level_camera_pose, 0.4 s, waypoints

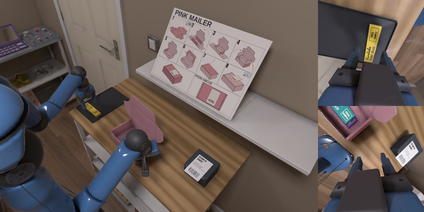R -35 801 521, 18 93 31, 94 -25 21, 56. L -410 901 952, 3 100 2, -68 4 -73, 64. Base. Camera 1808, 0 70 72, 100 0 0
R491700380518593531594475521056 L397725488503600502432504427064 B500500500

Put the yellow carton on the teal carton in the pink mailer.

L398734487503600503432504427055
